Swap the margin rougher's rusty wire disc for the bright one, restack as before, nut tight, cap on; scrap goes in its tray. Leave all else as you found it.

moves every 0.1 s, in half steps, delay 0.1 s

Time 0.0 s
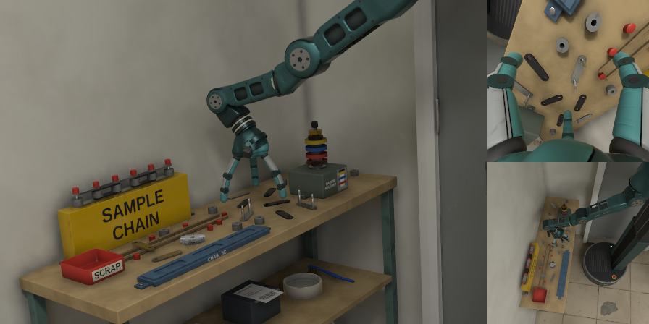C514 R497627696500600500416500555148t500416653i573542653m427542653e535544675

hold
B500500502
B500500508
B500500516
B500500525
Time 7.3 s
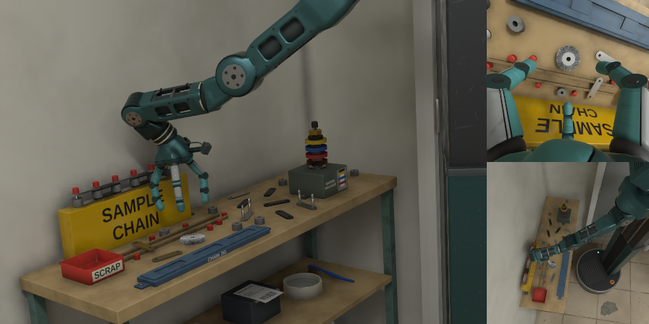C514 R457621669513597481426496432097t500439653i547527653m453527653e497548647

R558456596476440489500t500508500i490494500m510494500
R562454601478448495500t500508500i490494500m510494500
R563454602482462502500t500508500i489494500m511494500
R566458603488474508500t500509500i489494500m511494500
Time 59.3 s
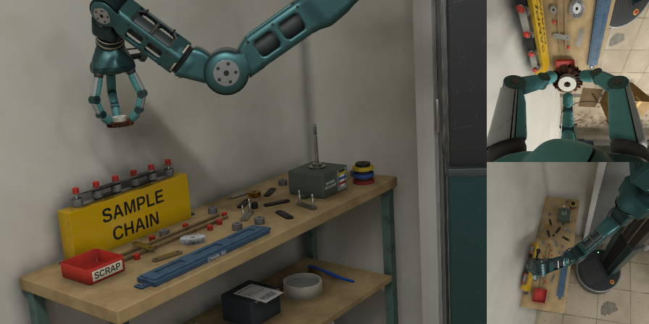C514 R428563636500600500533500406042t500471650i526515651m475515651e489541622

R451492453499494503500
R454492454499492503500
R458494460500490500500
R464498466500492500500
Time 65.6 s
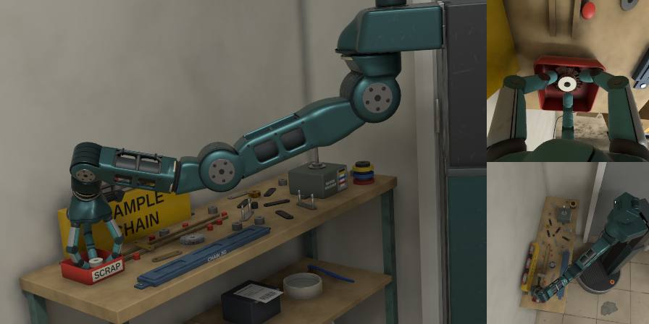C514 R410639620500600500541500409042t500471650i526515651m475515651e482590613

Rt500511496i482489492m517490493
Rt500508498i485492494m514492495
Rt500506498i489494495m510494496
Rt500503499i492495497m507496497
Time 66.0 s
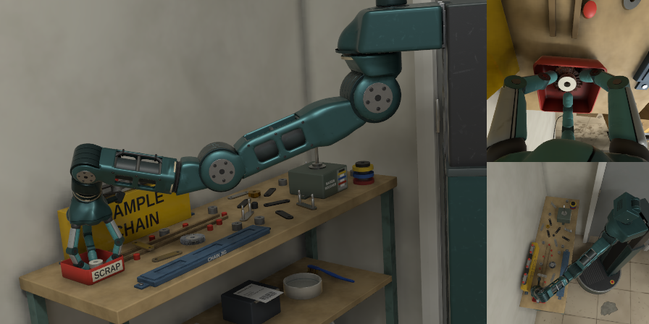C514 R410639620500600500541500409042t500471651i526515651m475515651e482590613

Rt500501500i495497499m504498499
Rt500498501i498499500m501499500
R500496500t500497501i499500500m500500501
R500490500t500498500i499499499m501500500
R498490501t500507498i492495497m508495497
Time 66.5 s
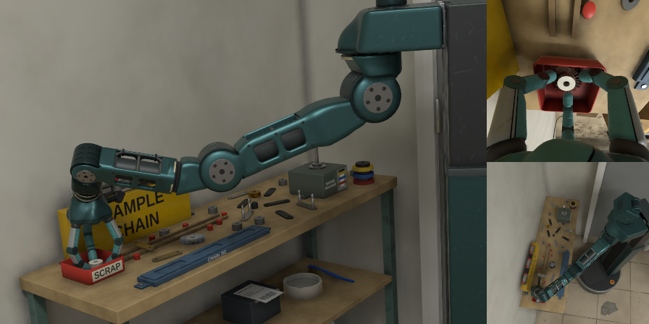C514 R410638620500600500541500409043t500469652i525515651m475514651e482590613

Rt500510497i488493496m512493496
Rt500498502i502501502m498501502
R500502500t500498503i504502504m496502504
R500506500t500499501i501501501m499500501
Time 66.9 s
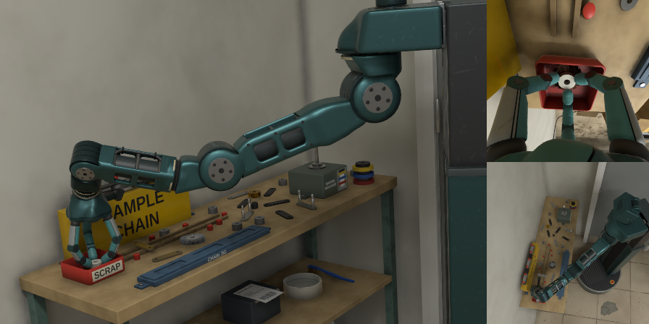C514 R410637621500600500541500409032t500473651i520512651m480512651e482590613

R500508500t500501501i501501501m499501501
Rt500501500
hold
Rt500502500i499499500m501499500
Rt500504500i497498500m504498500
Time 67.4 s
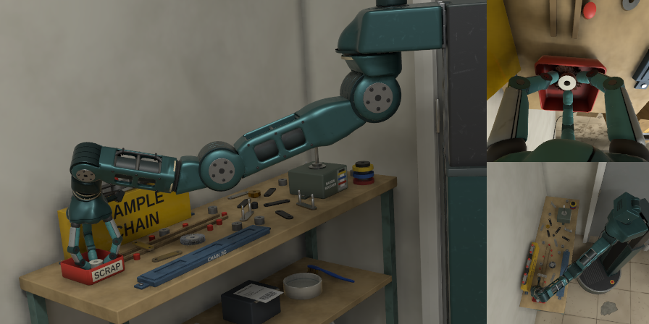C514 R410638621500600500541500409034t500474652i522513652m479512652e482590613

Rt500504500
Rt500504500i497498500m504498500
Rt500504500i497498500m504498500
Rt500499500i496498500m504498500
Rt500503499i496498498m505497498
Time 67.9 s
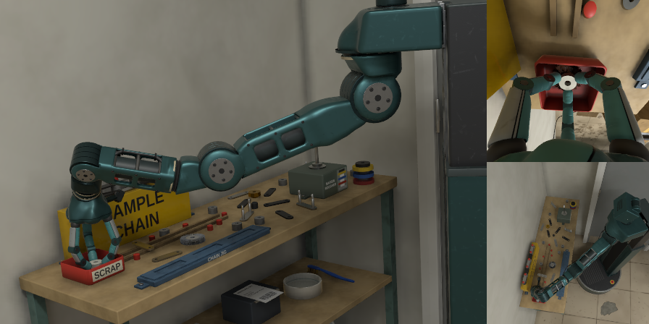C514 R410638620500600500541500409026t500478653i519511652m481511653e482590613

Rt500508497i491495496m509495495
Rt500512495i488493493m513492493
hold
hold
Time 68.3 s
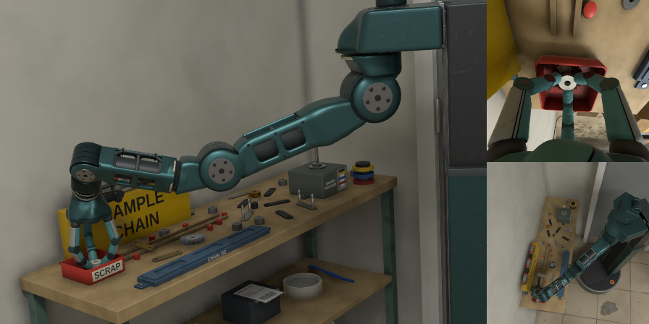C514 R410638621500600500541500409024t500479652i517510652m483510652e482590614

R500500500
R500494500
R500484500t500508497i491494496m510494495e498480501
R500472500t500507497i493496497m507495496e497468499
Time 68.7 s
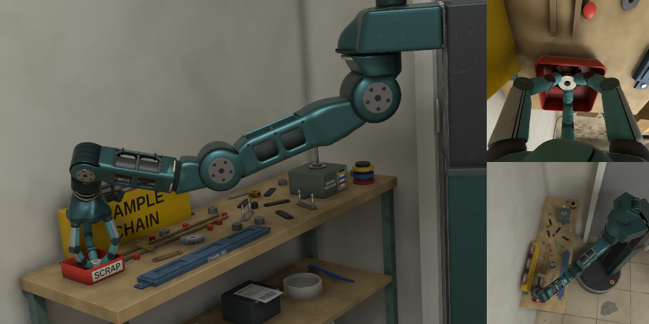C514 R410638621500600500541500409023t500479652i517510651m483510652e482590613

R500464500e500460500
R500458500m507495496e500456500
R500450500e498450501
R500444500e497450499
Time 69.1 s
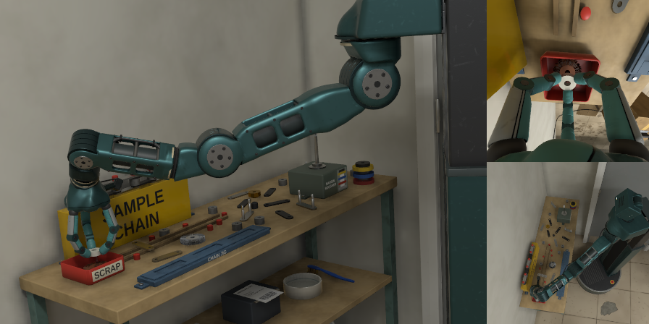C514 R410629621500600500541500409024t500479652i517510652m483510652e482579613

R500444500e497452499
R500452500e500454500
R500458500e500456500
R500458500e500456500
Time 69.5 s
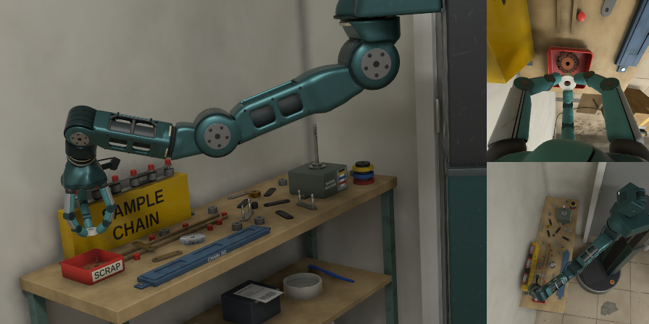C514 R410617621500600500541500409024t500479652i517510652m483510652e481568613

R500454500e500454500
R500452500e500454500
R500454500e500454500
R501456502i493495497m507495497e500456500
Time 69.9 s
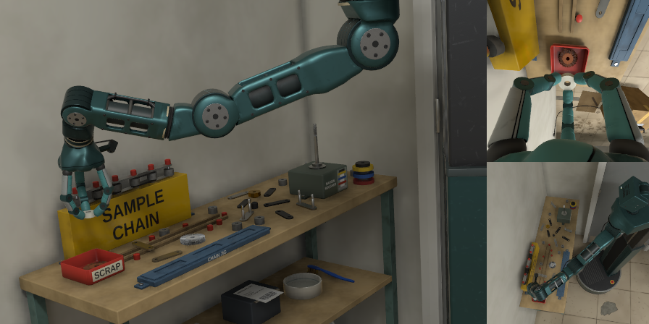C514 R410609620500600500541500409024t500479652i517510652m483510652e481561613

R501456502i493495497m507494497e500456500
R500456500i493495497m507494497e500454500
R500456500i493494496m507494496e500454500
R502454499i493494496m507494496e500454500
